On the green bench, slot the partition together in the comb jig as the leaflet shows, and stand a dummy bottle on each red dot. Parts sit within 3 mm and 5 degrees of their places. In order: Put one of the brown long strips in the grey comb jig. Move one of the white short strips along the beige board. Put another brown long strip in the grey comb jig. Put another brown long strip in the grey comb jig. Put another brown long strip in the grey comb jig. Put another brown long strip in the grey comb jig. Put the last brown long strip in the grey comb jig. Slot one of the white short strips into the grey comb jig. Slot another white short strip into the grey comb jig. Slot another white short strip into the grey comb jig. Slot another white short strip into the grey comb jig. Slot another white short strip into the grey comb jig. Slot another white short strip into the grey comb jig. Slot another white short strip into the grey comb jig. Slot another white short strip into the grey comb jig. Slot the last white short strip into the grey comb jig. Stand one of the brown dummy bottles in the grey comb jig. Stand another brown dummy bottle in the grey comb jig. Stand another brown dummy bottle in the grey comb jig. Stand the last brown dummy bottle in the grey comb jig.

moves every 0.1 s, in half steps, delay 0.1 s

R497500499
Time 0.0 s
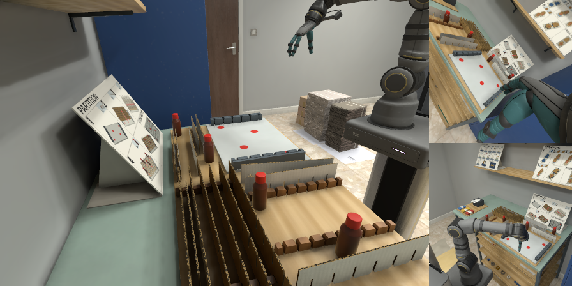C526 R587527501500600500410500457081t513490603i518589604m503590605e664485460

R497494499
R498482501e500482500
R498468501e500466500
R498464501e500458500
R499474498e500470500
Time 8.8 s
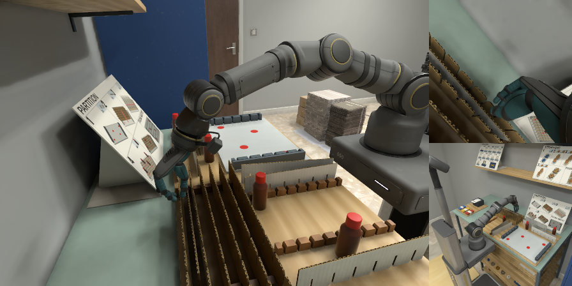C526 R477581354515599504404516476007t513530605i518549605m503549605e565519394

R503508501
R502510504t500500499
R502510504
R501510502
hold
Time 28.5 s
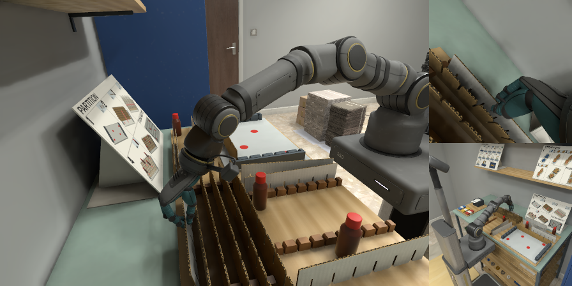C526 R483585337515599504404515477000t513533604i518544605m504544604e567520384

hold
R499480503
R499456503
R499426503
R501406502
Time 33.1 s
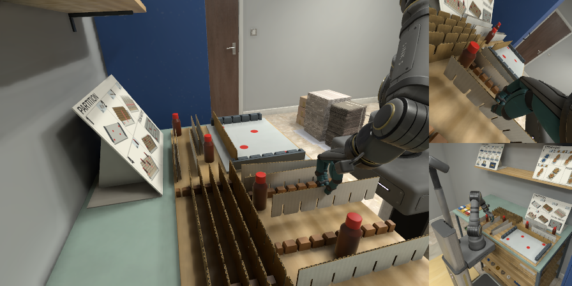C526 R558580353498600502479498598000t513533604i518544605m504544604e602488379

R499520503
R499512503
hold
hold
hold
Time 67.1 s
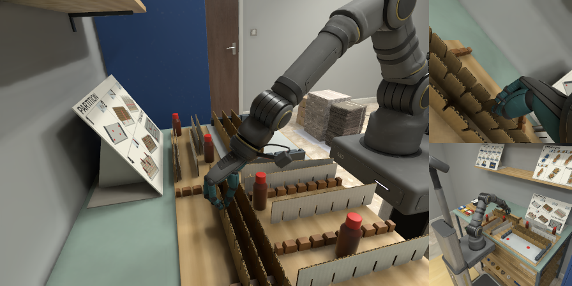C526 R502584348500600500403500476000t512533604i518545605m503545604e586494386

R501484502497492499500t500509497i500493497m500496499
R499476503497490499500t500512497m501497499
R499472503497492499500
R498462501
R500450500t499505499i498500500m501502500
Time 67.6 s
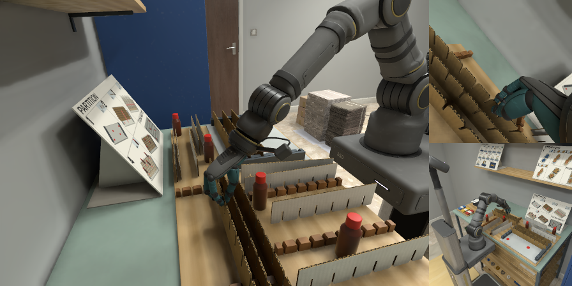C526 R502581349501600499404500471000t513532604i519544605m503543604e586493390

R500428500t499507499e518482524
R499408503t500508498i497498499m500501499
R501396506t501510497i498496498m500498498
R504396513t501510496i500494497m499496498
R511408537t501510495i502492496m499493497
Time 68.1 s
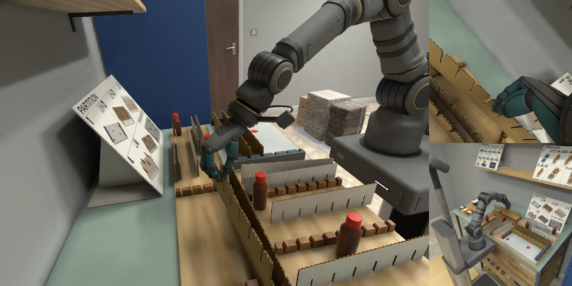C526 R502564349501600498404500470000t512534605i515546605m504546604e590489395

R518426567
R526460596
R531488611t500502500i500498501m502498501
R532508622t500504500i500497501
R533514624t500506499i499496500m503498501
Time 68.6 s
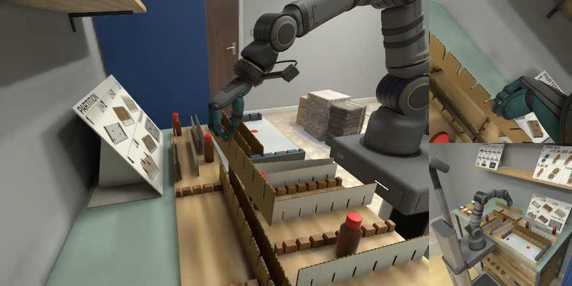C526 R506550364500600498405500470000t512533604i518545604m503544604e601483402

R533516624t501508498i499495498m502497499
R534516623t501511496m501496497
R534518623t502512495i499500498m499496495
R534518623
R534518623
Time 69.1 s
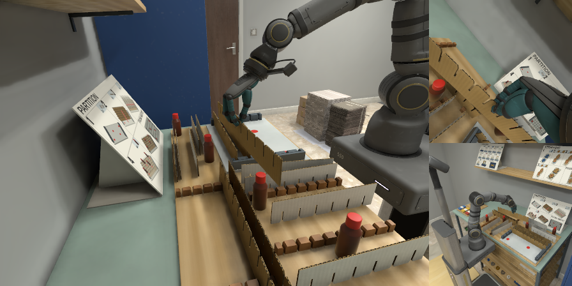C526 R514554392500600498404500471000t512534605i517545605m506545604e612480406

R533516624
R534518623
R534516623
R534518623
R534516621
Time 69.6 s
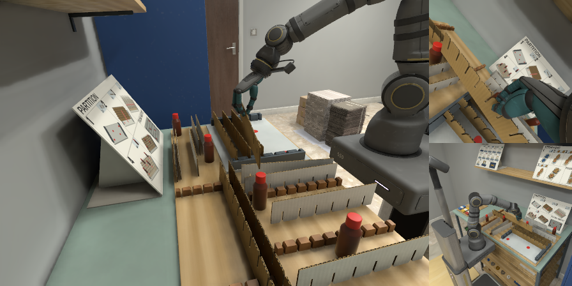C526 R522558419500600498404500470000t513535604i516548605m505545603e614479409

R532516622
R534518621
R532524618
R529532606
R520540575
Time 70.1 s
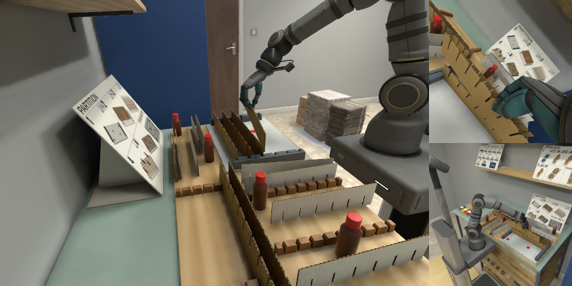C526 R530562447500600498405500470000t513535604i516548605m505545603e611481416

R511542541
R504530513
hold
hold
hold
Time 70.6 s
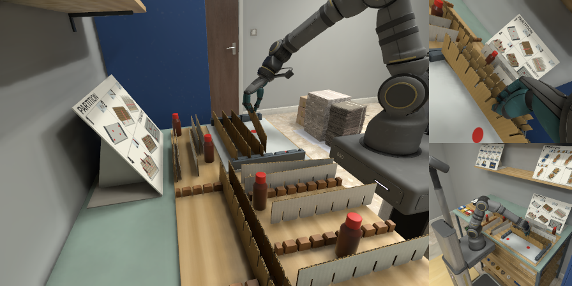C526 R533569457501600498405500470000t513535604i516548605m505545603e607483422

hold
hold
R497500499
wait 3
R499486498
R499472498
R499458498
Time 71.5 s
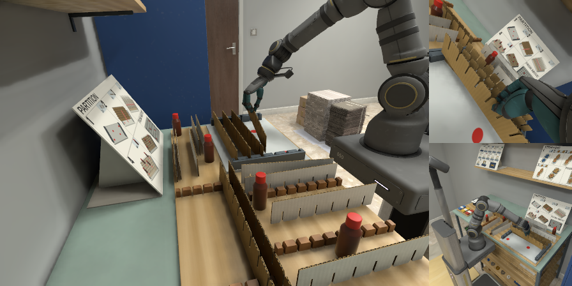C526 R533568456501600498405500470000t513535604i516548605m505545603e607483422

R500456500498498501500
R501470502494488501500
R500488504490480503500
R500504504489478501500
R499508503492482502500
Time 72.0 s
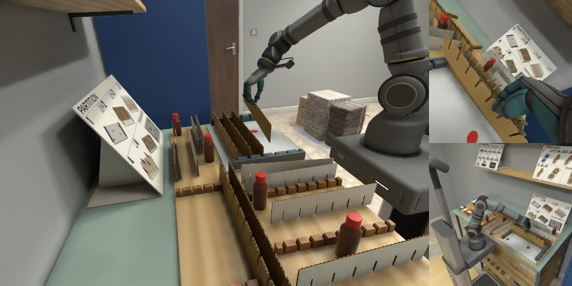C526 R533562457500600495407498463000t513535604i516548605m505545603e608483422

R500506500494488501500
hold
hold
hold
R498512501
R498526501
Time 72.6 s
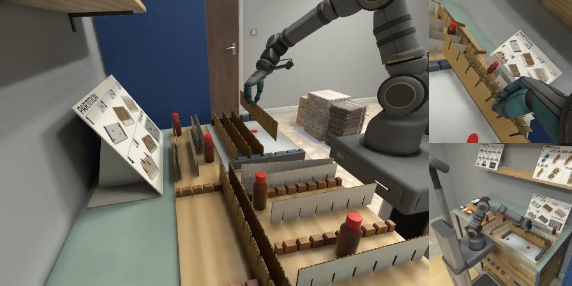C526 R534563457500600491410496457000t513535604i516548605m505545603e606485425

R498534501
R500536500
R500536500
R500534500503500501500
R500528500
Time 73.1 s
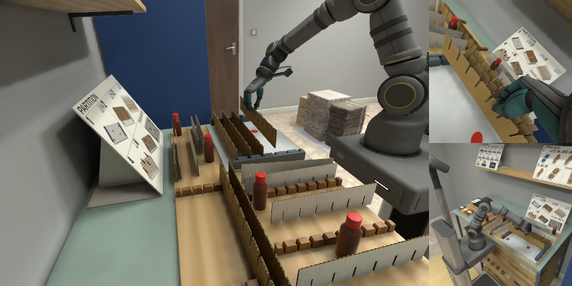C526 R534570457500600491410496457000t513535604i516548605m505545603e604486427

R500520500
R499514498
R498510496
R499508494
R499508494
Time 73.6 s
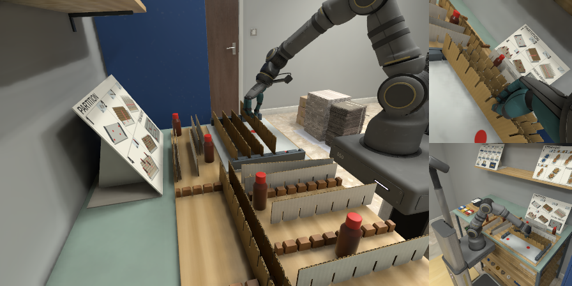C526 R534574457500600492410496457000t513535604i516548605m505545603e603487428

R500508496
R499508498
R498510501497500499500
R498514501e499508516
R499520503497500499500
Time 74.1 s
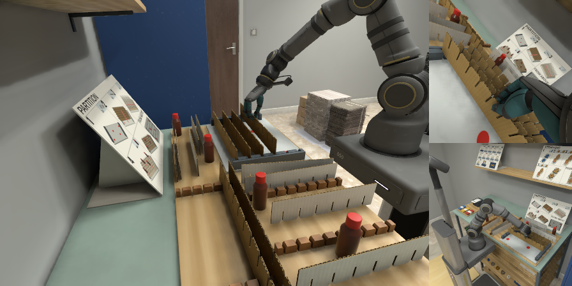C526 R534576456500600492410496457000t513535604i516548605m505545603e603487429

R499526503497500499500
R499526503
R498522501
R500512500
hold
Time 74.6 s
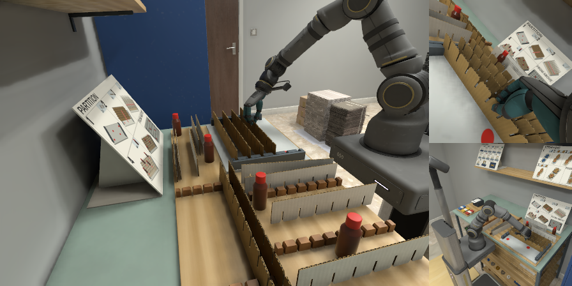C526 R533581457500599490410496457000t513535604i516548605m505545603e601490433

hold
hold
Rt499500501i501496500m499499501
Rt499500500i500499500
Rt500500499i500501500m500501500
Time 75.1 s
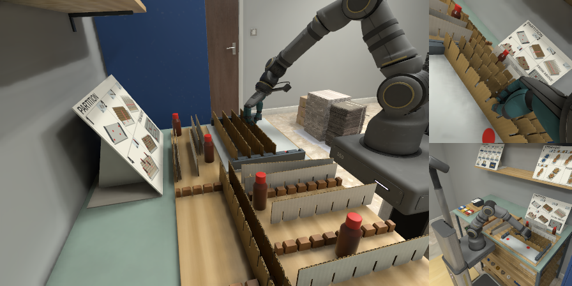C526 R534582457500599490410496457000t513535604i517548605m504545603e601490433

Rt500500499i499502499
R497496499t500499499i500503499m501503499
R497484495t500498500i500503500
R493464477
R490450452500502500500t500496501i500500501m500502501
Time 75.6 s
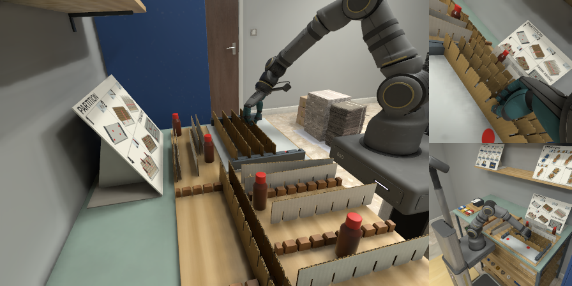C526 R533581457500599490410496457004t513533603i517550604m505547603e602489432

R481458418502504499500t500496501m499502502
R476476394502506499500i501500500m499503502
R471490379503506501500t500498500
R471494374503506501500t500498500
R472496376504506500500
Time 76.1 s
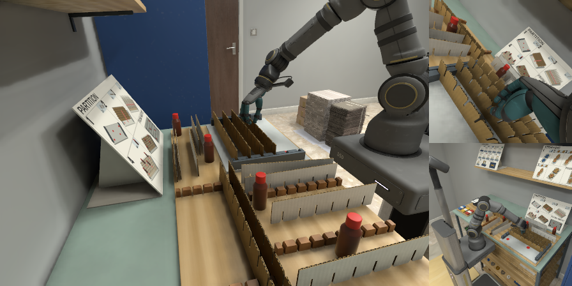C526 R529574438500600491409496460010t513528604i517551605m504551605e606484421

R472496376504506500500
R472494376504506500500
R471494374503508501500
R471496374502508499500
R472496376502506499500
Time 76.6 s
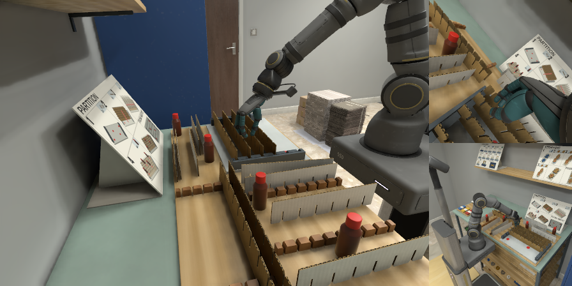C526 R523573410500600495407498464012t513527604i518551605m504551605e608481412

R472494376503506501500
R472494376503506501500
R471494374503508501500
R469494375503508501500
R470494372503508501500
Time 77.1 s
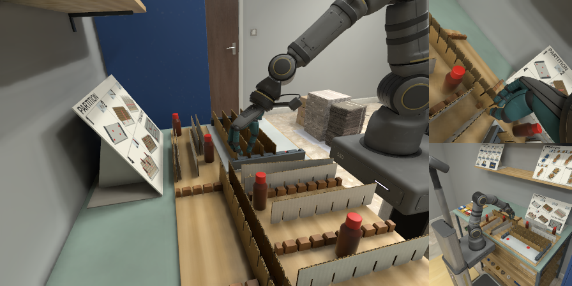C526 R516572382500600497405499469012t513527604i518551605m504551605e604482405

R471496374503506501500
R473504378503506501500
R475512388503506501500
R484526419502506499500
R490534456
